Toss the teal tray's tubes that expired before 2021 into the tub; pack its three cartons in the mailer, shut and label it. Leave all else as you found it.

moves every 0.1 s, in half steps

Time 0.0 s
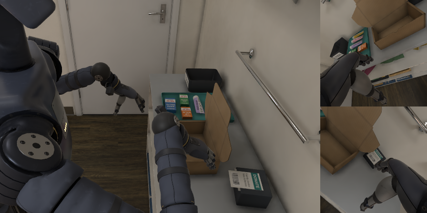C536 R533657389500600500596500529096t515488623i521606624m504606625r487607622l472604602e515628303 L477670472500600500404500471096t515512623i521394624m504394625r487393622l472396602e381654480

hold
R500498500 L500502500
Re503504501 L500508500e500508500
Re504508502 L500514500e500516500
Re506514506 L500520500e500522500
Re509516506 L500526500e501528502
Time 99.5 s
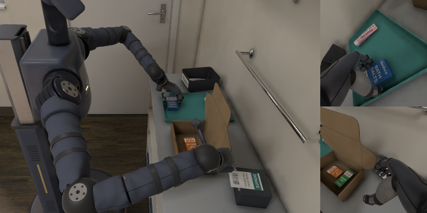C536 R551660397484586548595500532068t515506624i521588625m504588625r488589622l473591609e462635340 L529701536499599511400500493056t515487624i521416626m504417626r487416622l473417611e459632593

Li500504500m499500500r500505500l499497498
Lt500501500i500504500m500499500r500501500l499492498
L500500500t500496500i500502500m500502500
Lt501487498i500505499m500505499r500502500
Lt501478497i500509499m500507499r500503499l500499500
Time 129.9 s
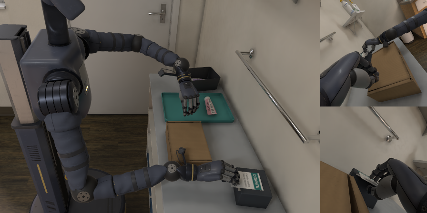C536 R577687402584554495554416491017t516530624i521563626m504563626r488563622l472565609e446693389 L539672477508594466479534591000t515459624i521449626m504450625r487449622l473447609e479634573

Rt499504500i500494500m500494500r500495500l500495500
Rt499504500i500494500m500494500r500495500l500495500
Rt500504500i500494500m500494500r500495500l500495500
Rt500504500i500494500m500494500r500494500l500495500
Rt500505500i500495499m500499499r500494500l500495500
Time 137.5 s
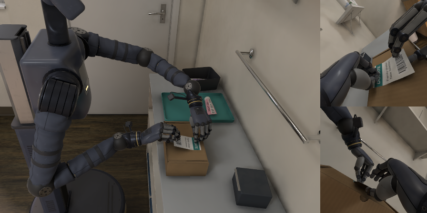C536 R524679444590542505542409502031t517522625i521568625m504568625r487568621l472570609e408694394 L549683447508594466479535591000t516457622i522449626m504453624r487453622l473451609e491640544

R474486455500496507500t499487499m500509500r500509500l500509500
R494482426499496510500t498491499
R507478406499494513500t498498500e506460400 Lt500497500i499509497
R516478398499494513500t499505501e522442373
R519478398499494513500t500507501e523428375
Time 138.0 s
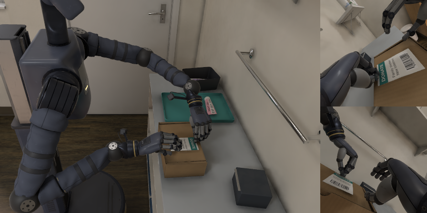C536 R524673421586551509550414506044t515515624i521574625m504574625r487575621l472576609e406684372 L549683447508594466478535591000t516455623i523448626m504453625r487453622l473451609e491640544

R517478407499494513500
R513480423499496510500
R512486443498498508500
R508492467
Lt499498499i498508497
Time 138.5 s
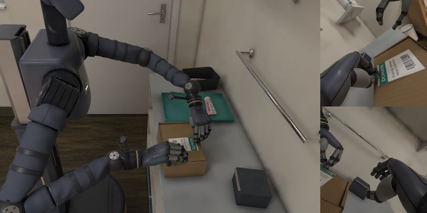C536 R526669406581557512556418508040t515519625i521574625m504574625r487575621l472576609e408667352 L549683447508594466478535591000t516455623i523448626m504453625r487453622l473451609e491640544

R503502498500500500500
Lt499499498i498507497
hold
Lt499499499i499506498
Lt499502500i500501500m500498500r500496500l500496500
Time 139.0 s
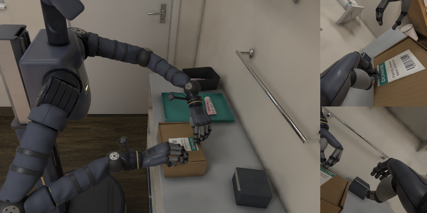C536 R526669406581557512556418508040t515519625i521574625m504574625r487575621l472576609e408667352 L549683447508594466479535591000t516456622i522449626m504453625r487453622l473451609e491640544

hold
R504502502 Lt499496498i500503499m500499500
Lt499496498i499505498m500501500
Lt499494497i499506497
Lt500492497i498507497m500501499
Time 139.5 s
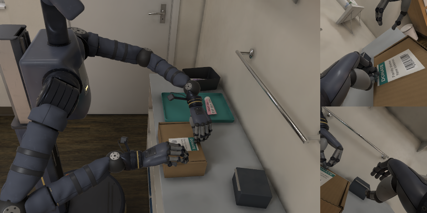C536 R526670406581557512556418508040t515519625i521574625m504574625r487575621l472576609e408668352 L549684447508594466479535591000t515455621i523449626m504452624r487449622l473447609e491641544

Lt501491497i498508497m500502499
R498504504501498502500t500506500i500495500m500495500r500495500l501495500 L502508503t501490497
R481510514501490502500 L502498503t501489496i498510496
R461518529498480501500i500495500m500495500r500495500l500495500 L502488503t502488496i498511496m501503499
R442526543498468501500t500505500i500495500m500494500r500495500l500496500 L501476502t502487495i498512495
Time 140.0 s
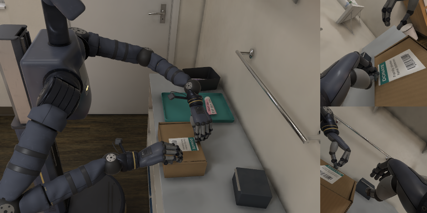C536 R521673411579558520556418515029t515525625i521569625m504569625r487569621l472571609e403667353 L550682447508594467478534591000t515454622i522448626m504451624r487449622l473447609e491640545

R428532554500462500500t500505500i500495500m500495500r500495500l500495500 L498470501t502486494m501504498
R422536563501460502500t500505500i500495500m500494500r500495500l500495500 L498480501t502491496i499510496m500503499
R430540570499464503500t500505500i500495500m500494500r500495500l500495500 Lt501500500i500505498m499500500
R451548580499474503500t500505500i500495500m500494500r500495500l500495500 Lt500504501i500503499m499499500
R472554591499484503500t500505500i500495500m500494500r500495500l500494500 Lm500499500
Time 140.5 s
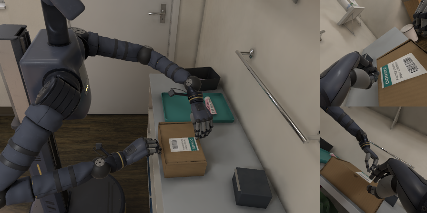C536 R503684431569559542550419531013t516532625i521561625m504559626r487561622l472563609e388670366 L550679447508594467478534591000t515455622i522448626m503451625r487449622l473447609e491638545

R485554597t500505500i500495500m500494500r500495500l500494500 Li499502499
R491550591t499506500i500495500m500494500r500495500l500494500
R496542576t499506500i500494500m500494500r500495500l500494500
R505532558t500506500i500494500r500495500l500494500
R523524533t500502499i500498499m500499499r500495500
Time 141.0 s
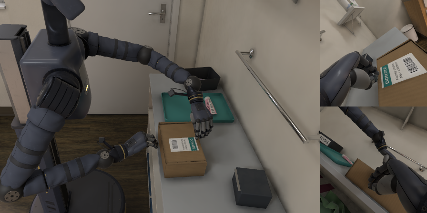C536 R503695451568559543550420532000t515540625i521553626m504551626r487554622l472554610e391681380 L550679447508594467478534591000t515456622i522447626m504451625r487449622l473447609e491638545

R536516513499500503500t501507498i500496499m500497499
R541506505t501511496i500494498m500497499
R542502502t501512496i499493498m500496499
R543500504t501505498i499496498m500499499e563508472 Li500502500
R541500505t501503499i499498499e562506475
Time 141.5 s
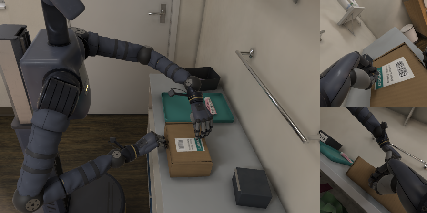C536 R514697453567560543551420532000t515543624i521552625m504550625r488550621l472553609e407685374 L550679447508594467478534591000t515456622i522447626m504451625r487449622l473447609e491638545

R540500503e557504481
R534500502i500497499e545502489 Li500503499
R520500502e525502494
Re506500499 Lm500501500
hold
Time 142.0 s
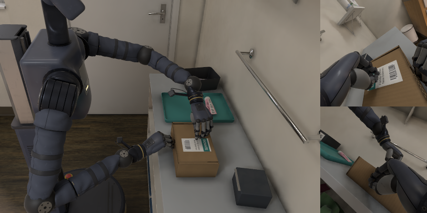C536 R520697453567560543551420532000t515543624i521553626m504550625r488551621l472553609e416686371 L550679447508594467478534591000t515457622i522448626m504451625r487449622l473447609e491638545

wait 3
R498498501
R497498499 L499500498
hold
L500500500
hold
L500500500
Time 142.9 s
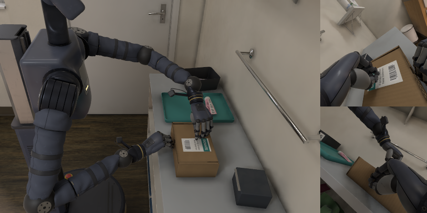C536 R519697453567560543551420532000t515543624i521553626m504550625r487551622l472553609e416686371 L550679447508594467478534591000t515457622i522448626m504451625r487449622l473447609e491638545

L503510489500498500500
L505524474500494500500
L503528475500494500500i499503499e503506479
L503524489e501504490
L500512500
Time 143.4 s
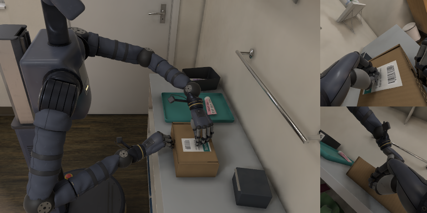C536 R519697453567560543551420532000t515543624i521553626m504550625r487551622l472553609e416686371 L551683443509594467475534591000t515456622i522448626m504451625r487449622l473447609e492639541

L498510501t500496498i499505498m500501499
L491510501t501489495i499510496m501503498
L478510499t502484494i498512495m501505498
L468508499i498512495
L465508501m500504498
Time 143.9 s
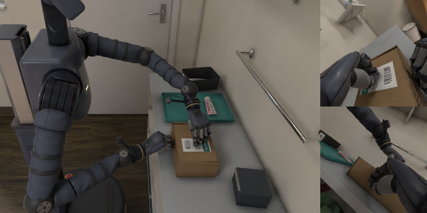C536 R519697453567560543551420532000t515543624i521553626m504550625r487551622l472553609e416686371 L547684443510594467475535590000t514453622i522449626m504451625r487449622l473447609e491638544

L465508501
L467508500t503486494i498513495
L467508500t503486494
L467506500
L477506500
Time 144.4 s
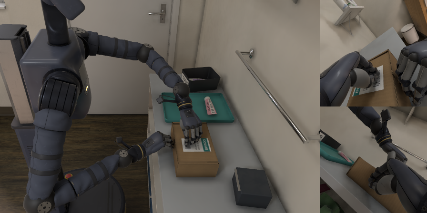C536 R519697453567560543551420532000t515543624i521553626m504550625r487551622l472553609e416686371 L539684443510594467476535590000t514453622i523449626m504450624r487449622l473447609e490636549

hold
Rt500503499i500497499
hold
hold
R487498494t501503499 L498490501e502486503
R467494485 L497470502
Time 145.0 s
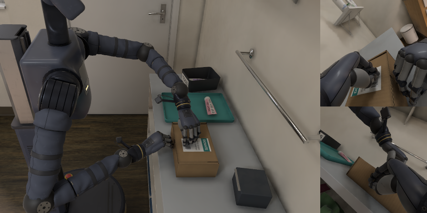C536 R518696453567560543551420532000t515543624i521553626m504550625r487551622l472553609e414686371 L537684443509594467476534591000t514453622i523449626m504450624r487449622l473447609e491635549

R466484460t501499500i500501500m500503501r500503501l500504500 L497444514500498500500t503492496i498508496m501501499r500497500l499497500
R478474434501500497500t500489501i500510501m500509501r500509500l499511501 L492432536500494500500t501508501i499495499m500488501r500489500l499490501
R490470416502502496500t500479501i501519500m500520501r500520500l499519501 L490444563500488500500t501524503i500481500m499482502r500479500l499479500e482446566
R498468407t500479500i499516500m500516500r500516500l500516500 L486466587501484502500t500527503i500482500m500479501l501482500e468454581
R501466407501502497500i499513499m500514499r500509500 L483476598500482500500t500521502i499483500m500486500r500490499l501488499e456464589
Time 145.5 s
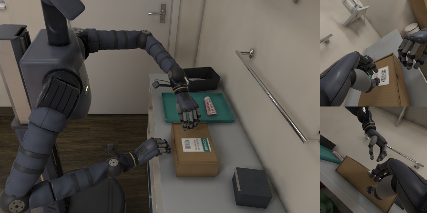C536 R513690434569559543550419531027t515525625i522568626m504566626r487568622l471570610e400678367 L535670455512594468468534588022t515471624i522434626m503434626r487431622l472429610e487623563

R502468412501502497500m500508500r500507500l501507499 L483480600500482500500m501492499r500494499l501494499e450470586
R500476429t500498500 L482482596500484500500e447472578
R500482448502502499500 L484484588501484502500r500497500
R501488468 L488486571501488502500
L491490553501492502500
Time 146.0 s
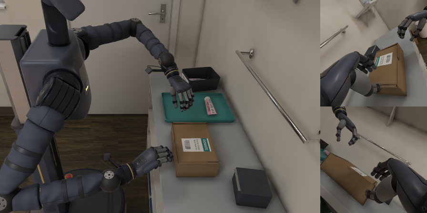C536 R513683417570557543549418530040t515519624i521574625m504574626r487574622l472576609e394673364 L531665480517594470455535582040t515481625i521426625m504426625r487425621l473423609e473617583

R502500499 L494496532500494500500
hold
hold
hold
L500500500
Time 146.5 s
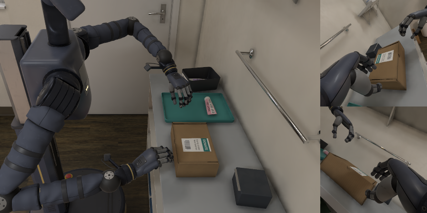C536 R513683417570557543549418529040t515519624i521574625m504574626r487574622l472576609e394673364 L530665484518594470453535581040t515481625i521426625m504426625r487425621l473423609e470617586

hold
hold
hold
hold
hold
